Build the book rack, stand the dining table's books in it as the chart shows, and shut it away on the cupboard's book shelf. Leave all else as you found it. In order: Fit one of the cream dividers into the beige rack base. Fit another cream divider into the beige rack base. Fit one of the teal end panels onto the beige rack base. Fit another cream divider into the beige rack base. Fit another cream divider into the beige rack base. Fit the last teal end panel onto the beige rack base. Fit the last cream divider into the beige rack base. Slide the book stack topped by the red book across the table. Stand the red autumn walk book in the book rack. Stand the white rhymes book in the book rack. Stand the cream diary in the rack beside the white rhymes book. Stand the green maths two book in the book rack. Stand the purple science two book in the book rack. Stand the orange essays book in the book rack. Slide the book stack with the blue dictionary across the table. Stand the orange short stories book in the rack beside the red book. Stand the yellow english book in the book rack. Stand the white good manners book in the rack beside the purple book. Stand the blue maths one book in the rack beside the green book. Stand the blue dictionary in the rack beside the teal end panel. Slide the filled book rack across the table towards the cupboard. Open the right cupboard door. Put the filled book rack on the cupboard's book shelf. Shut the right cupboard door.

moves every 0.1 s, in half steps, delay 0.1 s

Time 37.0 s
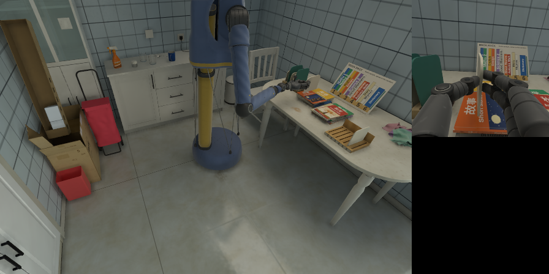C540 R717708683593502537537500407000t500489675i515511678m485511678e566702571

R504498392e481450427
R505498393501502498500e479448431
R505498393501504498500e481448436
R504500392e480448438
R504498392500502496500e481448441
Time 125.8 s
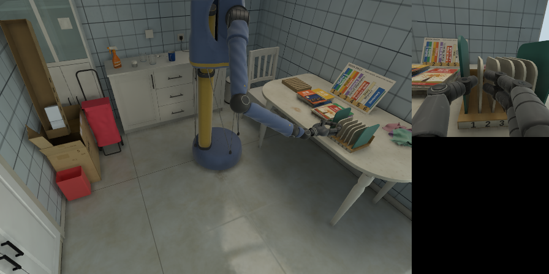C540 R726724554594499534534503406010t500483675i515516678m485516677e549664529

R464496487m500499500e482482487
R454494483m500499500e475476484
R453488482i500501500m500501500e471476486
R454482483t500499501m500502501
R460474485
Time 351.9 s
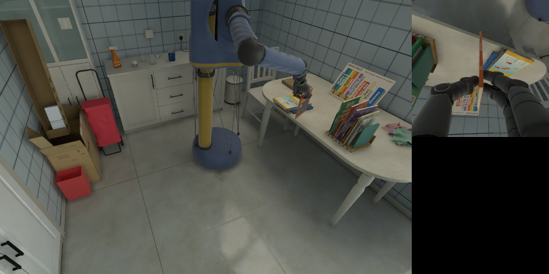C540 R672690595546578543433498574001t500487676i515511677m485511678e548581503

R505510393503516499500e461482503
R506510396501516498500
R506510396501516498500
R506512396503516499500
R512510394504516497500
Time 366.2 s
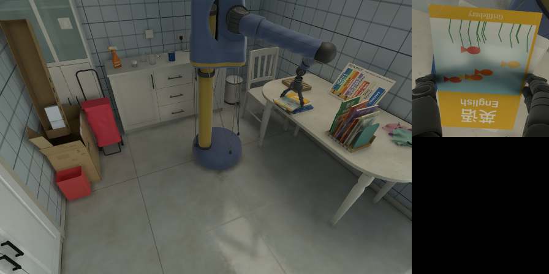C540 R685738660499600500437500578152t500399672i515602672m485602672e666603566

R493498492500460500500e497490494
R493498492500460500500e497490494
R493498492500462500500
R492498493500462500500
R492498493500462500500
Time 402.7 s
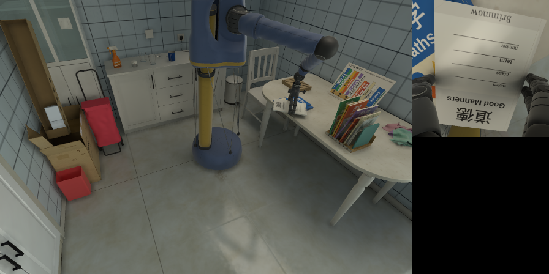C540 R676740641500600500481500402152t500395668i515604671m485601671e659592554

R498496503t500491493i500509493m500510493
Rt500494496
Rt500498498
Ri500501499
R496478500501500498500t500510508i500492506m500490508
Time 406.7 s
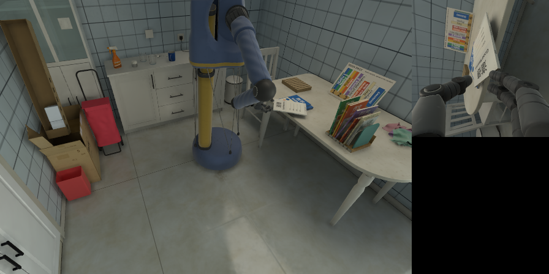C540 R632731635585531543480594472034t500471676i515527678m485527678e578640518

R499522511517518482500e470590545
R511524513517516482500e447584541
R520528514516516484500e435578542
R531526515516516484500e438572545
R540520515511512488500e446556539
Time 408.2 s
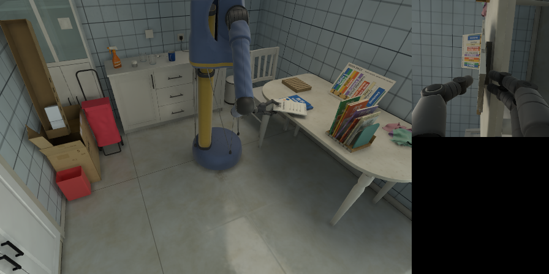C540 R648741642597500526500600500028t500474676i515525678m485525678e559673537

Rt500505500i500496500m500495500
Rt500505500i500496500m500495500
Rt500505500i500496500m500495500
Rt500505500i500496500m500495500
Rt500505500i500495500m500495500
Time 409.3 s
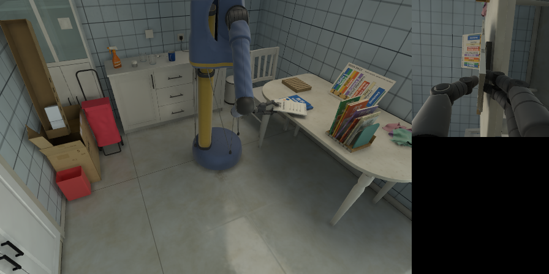C540 R648741642597500526500600500005t500486677i515513678m485513678e559673537

Rt500522489i500484493m500483493
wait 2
R503466499504500514500e479466472
R507434499509500528500e476432445
R511414497512500536500
R515414497512500536500
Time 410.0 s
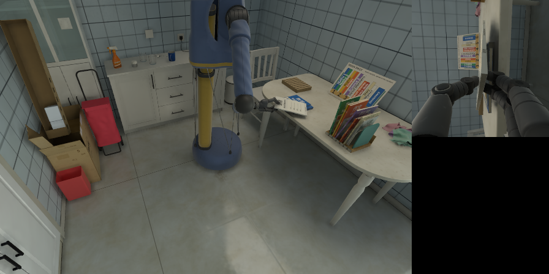C540 R649734641596512526487599504002t500488676i515513678m485512678e557667531

R521416496511500534500
R525420493511500534500
R530422492513498535500
R534424492513498535500
R535430490511498534500
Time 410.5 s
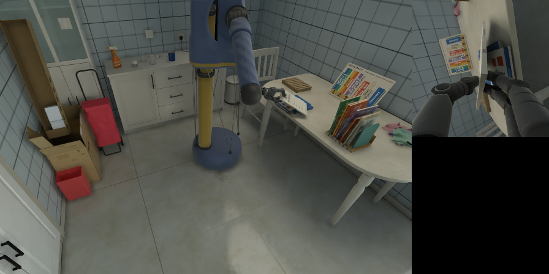C540 R656714640587539529456589514002t500488676i515513678m485512678e560643517

R535436490510500531500
R536444488508500527500e506392464
R536452488509498526500
R536456488509498526500
R536460488507498525500
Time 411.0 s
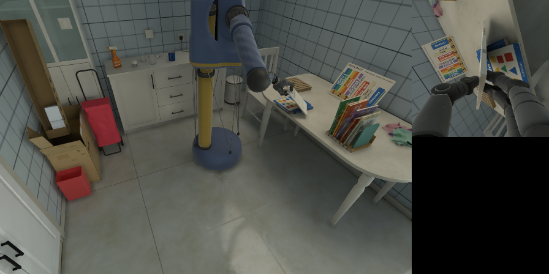C540 R665701637575558533434573520002t500488676i515513678m485512678e565618508

R539462488507498525500
R539464488509500526500
R545462486508500527500
R553462484508500530500
R561462482511500534500
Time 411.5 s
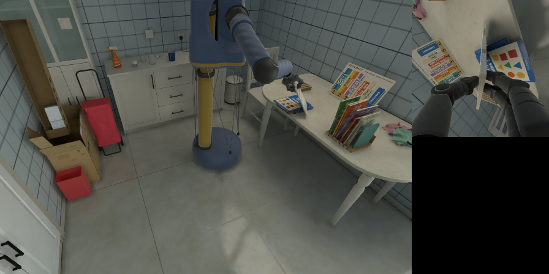C540 R675692634560571537420555524002t500488676i515513678m485512678e571606506

R568462481512500536500
R571462480511500538500
R573464481511500538500
R565464479513502535500
R541466477512508527500
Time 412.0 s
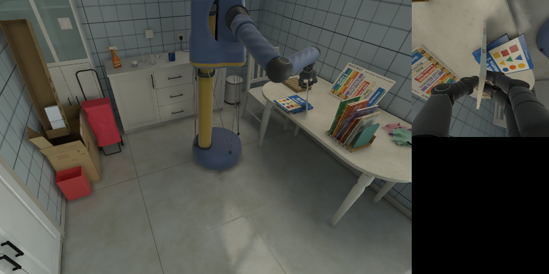C540 R692684628535582544407525528002t500488676i515513678m485512678e588605510

R503472474513516521500
R461480471513526514500
R434488467512532507500
R426490465512534502500
R430492461514534503500
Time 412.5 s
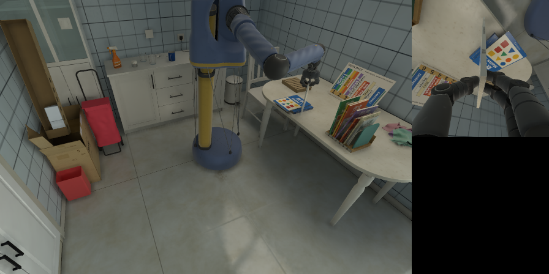C540 R687680620533582547413507548002t500488676i515513678m485512678e582600508

R442494456514534503500
R452496443511532504500
R464500422509524500500
R476502404505518498500
R486504394504516497500
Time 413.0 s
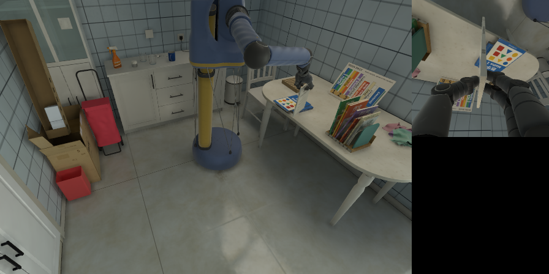C540 R675680603543579545429499570002t500488676i515513678m485512678e556585503

R495506394504516497500
R498508393503516499500e444462505
R499506396503516499500
R497504395504516497500
R496506392504516497500
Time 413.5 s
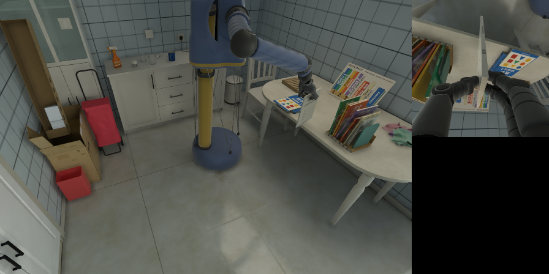C540 R675682575549577540440497580002t500488676i515513678m485513678e540573503

R497506395501516498500
R500506394501516498500
R505504397504516497500
R509504402505518496500
R515502417503518495500e493504501
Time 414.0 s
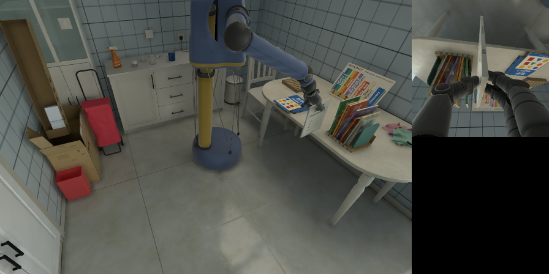C540 R676685546555575535451495587002t500488676i515513678m485513678e532566505

R518498436503514495500
R517496457500510496500
R509498475500508496500
R502496488
R498494495501504498500
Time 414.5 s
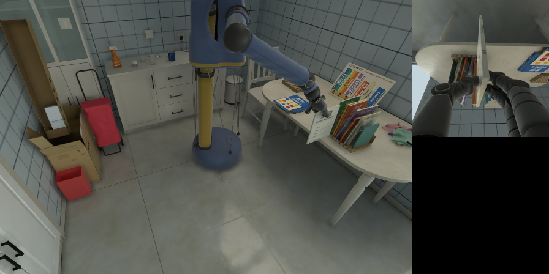C540 R680686533561573531460495592002t500488676i515513678m485513678e532567505

hold
R499494502
hold
hold
hold
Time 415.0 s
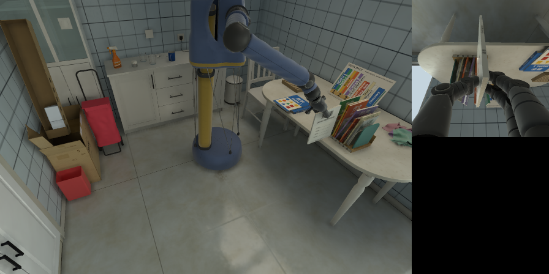C540 R680685532561573530461494592002t500488676i515513678m485513678e531566505

hold
R498494503
hold
R498494503
Rt500520490i500484492
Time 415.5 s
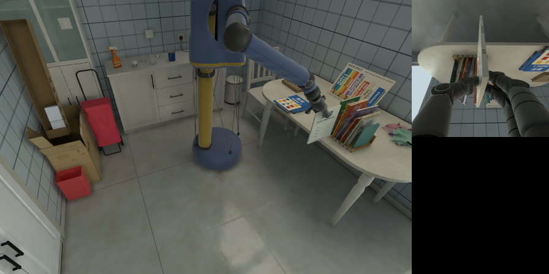C540 R681685532561573530461494592002t500488676i515513678m485513678e531566505

hold
hold
R512494484505498503500
R528492463512496507500
R540492449517496510500
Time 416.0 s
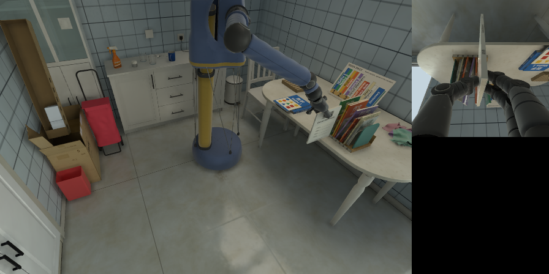C540 R682685530560573533461492591002t500488676i515512677m485513678e532567505

R544492447517498510500
R537492454514498508500
R530492464512498507500
R521492475509498505500
R514492483505498503500i500484494m500482492
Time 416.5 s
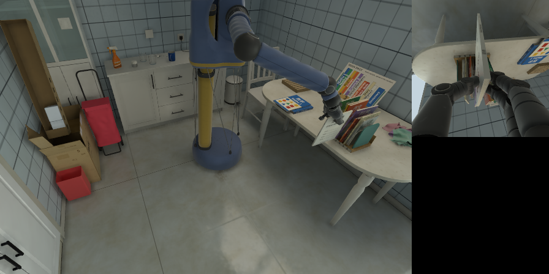C540 R692685518553573544460476588002t500488676i515512677m485513678e544576503

R508494491503500502500
R503494495
hold
hold
hold
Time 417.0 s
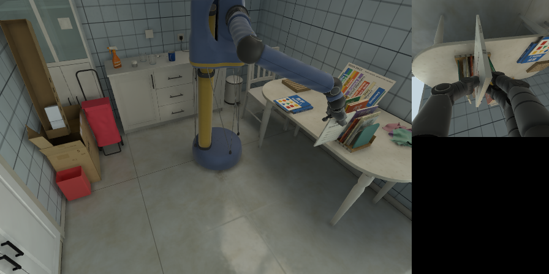C540 R694684516551573546460473588002t500488676i515513678m485513678e547579503

R516496509
R535496515500498500500
R546498519
R542496519500498500500
R522492526498498499500
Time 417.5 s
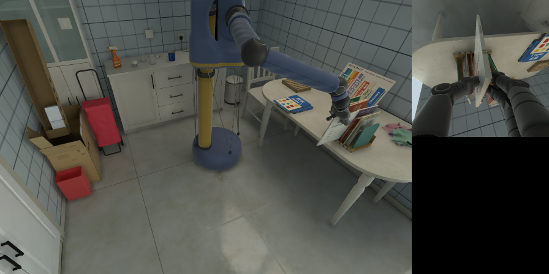C540 R702685519550573546459473587002t500488676i515513678m485513678e553583503

R502488533495498497500
R493484537487498495500
R491484536482500495500
R494486536480500495500
R496488535482500495500
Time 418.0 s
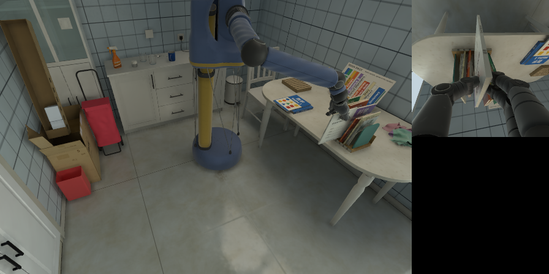C540 R702683526552576539458483589002t500488676i515513678m485513678e552582503

R506494526491500492500
R514498515500500488500
R516500509504500489500
R510498506503500490500
R504498505
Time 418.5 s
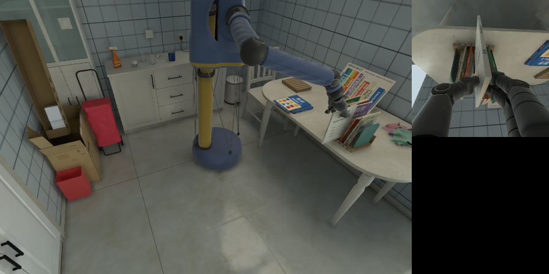C540 R706683531557574535457491590002t500488676i515513678m485513678e551581503

R500496504t500519491i500484492m500482491
R498494503501500498500
R498494503
hold
hold
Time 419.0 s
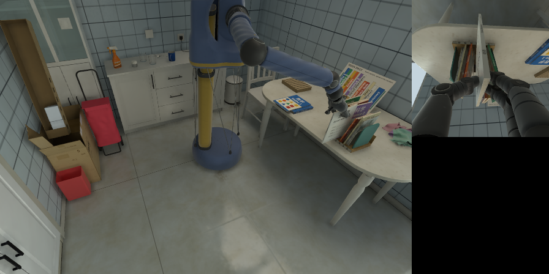C540 R706683531558573536457491590002t500488676i515512677m485513678e551581503

R517492514497504498500
R538492526492506498500
R548492529493504501500
R547494522495504504500
R545498518
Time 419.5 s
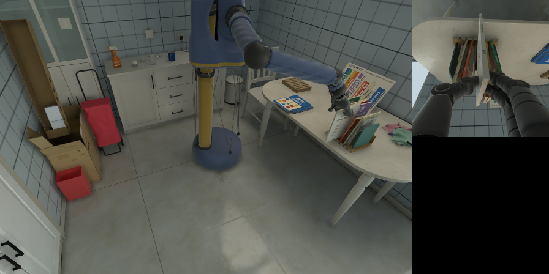C540 R714683535559575531459494591002t500488676i515512677m485512678e556585503

R543498517496502503500
R540498515496500503500
R532500516498500503500
R520506509498500503500
R509506505
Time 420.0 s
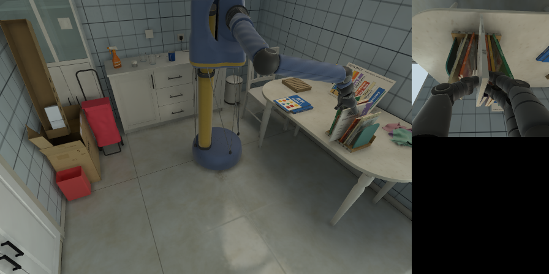C540 R724685539556578529460495592002t500488676i515512677m485512678e568593504

R502504505
hold
R500498504
hold
R501500503500500500500t500515493i500488495m500486494
Rt500505498i500496499m500495498
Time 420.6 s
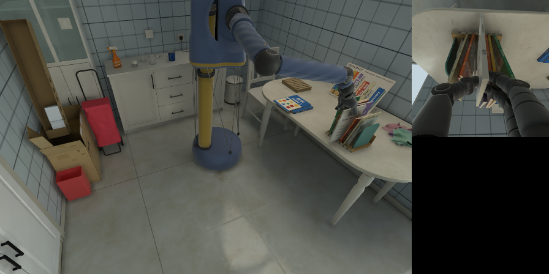C540 R725686539556578529460495591002t500488676i515512677m485512678e570594505

R500500504t500499500i500501500m500501500
Rt500498500i500502500m500502500
Rt500497500i500503500m500503500
Rt500497500i500504500m500504500
Rt500490500i500508501m500510501
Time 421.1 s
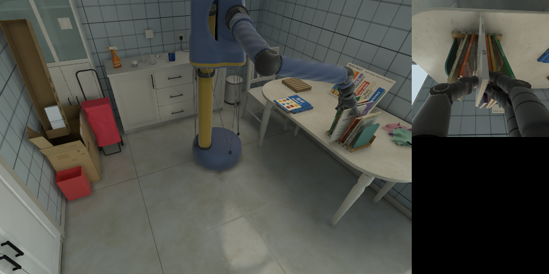C540 R725686539556578529460495591007t500485676i515515677m485514677e570594505

Rt500492500i500506500m500512501
R498496503i500504500m500511501
Ri500502500m500508501
R491498500m500505501
R457500483
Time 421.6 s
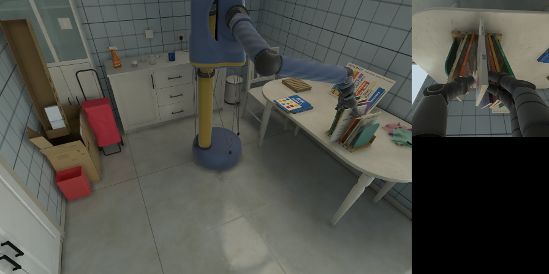C540 R725686539556578529460495591025t500476676i515522678m485525678e570594505

R419502464t500504500i500497500m500499500
R401510456501502498500t500505500i500496500m500495500
R408526460501502494500t500505500i500496500
R442562477504502484500t500505500i500496500m500495500
R479594493506502473500t500505500i500496500m500495500
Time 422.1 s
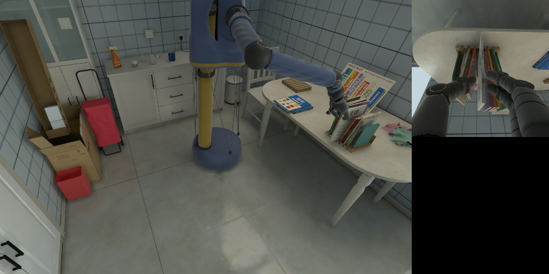C540 R708689531557577528461495592019t500480676i515519678m485524678e555584503

R498614503508502470500t500505500i500496500m500495500
R501616503509504468500t500505500i500496500m500495500
R498614503508504465500t500505500i500496500m500495500
R495614504507504467500t500505500i500496500m500495500
R501612507505504475500t500504500i500496500m500495500e554596514
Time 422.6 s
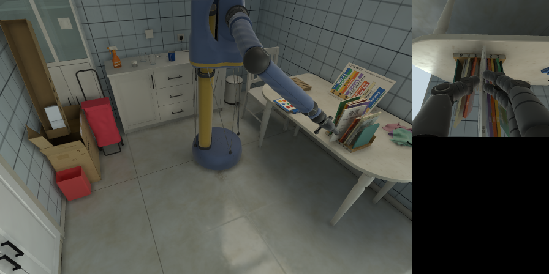C540 R706714530573561531462498592006t500487676i515514678m485518678e557593503

R512606511502504485500i500496500m500494500
R533570519500502491500i500496500m500494500
R546536521i500497500m500494500
R556508523t500505498i500497499m500497499
R557498525t500512494i500492496m500493496
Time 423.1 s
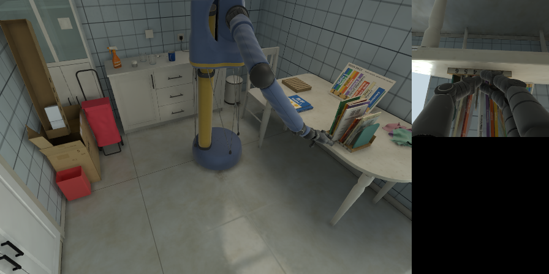C540 R711738532582548532463500593000t500492677i515508678m485508678e568612507

R554494522t500516492i500488495m500490495
R548496520t500513494i500490496m500491496
R531498515t500506497i500495498m500496498
R516496509t500500501i500499500m500501500
Rt500499500i500501500m500502500
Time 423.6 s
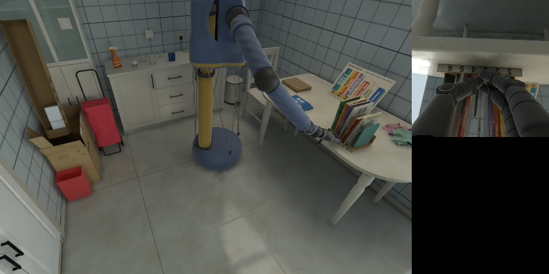C540 R724739537582548532463500593000t500495675i515506677m485506677e575618510

Rm500502501
Rm500501501
Rt500501500i500499500m500500501
R499494502
R488492498t500496500i500503500m500504500
R471486495t500498501i500501501m500502501
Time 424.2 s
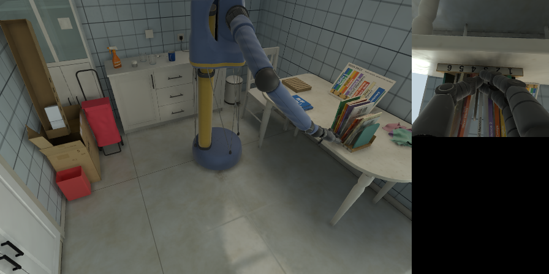C540 R725739537582548532464500593000t500494676i515507678m485507677e575618510

R447474509t500502500i500498500m500499500
R436464533t500510496i500492497m500492498
R444470551t500517492i500487494m500487495
R462484559t500514493
R478494552t500507496i500493497m500494497
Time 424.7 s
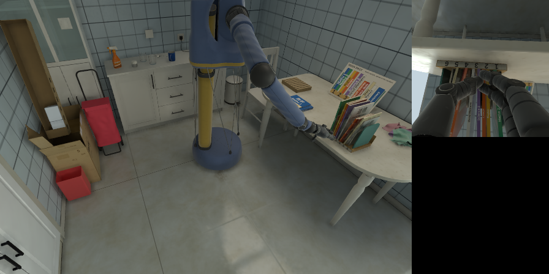C540 R713733542582548531464501593000t500495675i515506677m485506677e567610506

R484496537t500502499i500497499m500498499
R488496521t500498500i500501500m500501500
R493496512
Ri500499500
Rt500501500
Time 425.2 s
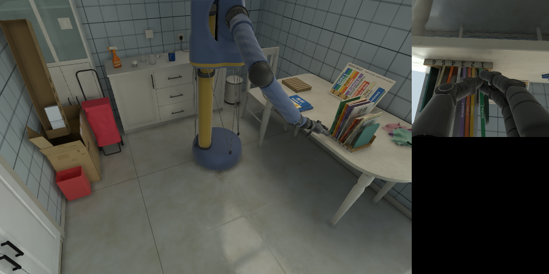C540 R709733550582548531464500593000t500494675i515507677m485507677e566609506

R499496502m500499500
hold
R503500504
R528518511e529530510
R555534520e552550518
R559528522502500501500
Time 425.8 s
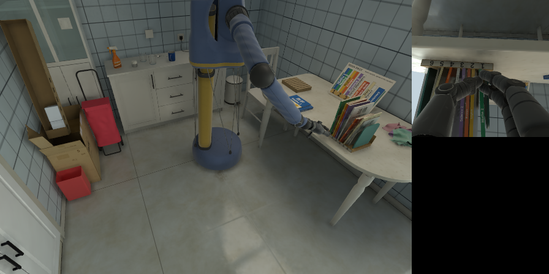C540 R711734551582548532464500593000t500494676i515507678m485507677e568611507

R542508515
R520496502
R516492495
R504492493
R489490491
